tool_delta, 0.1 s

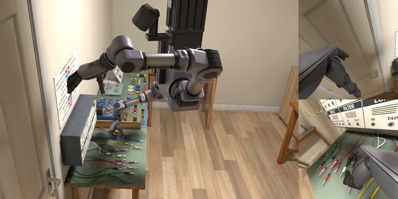R -161 1201 1673, 54 59 -60, -84 31 -45, 6, tips 15 31 109, 22 61 110, 5 44 74, -11 40 66, -27 38 59. L -213 483 986, -17 98 14, 98 16 8, 96, tips 15 12 123, 26 -105 124, 5 -106 125, -16 -106 122, -40 -102 103. Base. Camera 2103, 2 47 88, 100 -4 0

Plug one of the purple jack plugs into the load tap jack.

R494498508502478473499t500500500i499500500m500500500r500500500l500500500 L500500500 B500500500
